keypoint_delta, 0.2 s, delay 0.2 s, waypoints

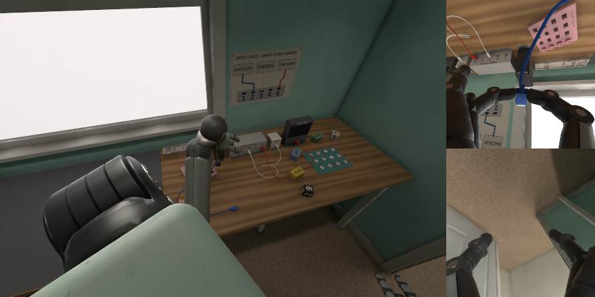R 461 655 11, 32 93 16, 16 -22 96, 85, tips 0 -52 145, 23 102 129, 0 50 147, -23 102 129. L -18 496 529, 3 82 57, -100 2 3, 12, tips 0 17 129, 23 -78 145, 0 -13 130, -23 -78 145. Base. Head 50 44. Camera 1554, 0 70 72, 100 0 0

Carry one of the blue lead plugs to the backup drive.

R500500499500501496501499505t500500500i500500501m500499500r500499501 L543493484523496506499493508t500484490i500501500m500523484r500501500 B500500499 E498500
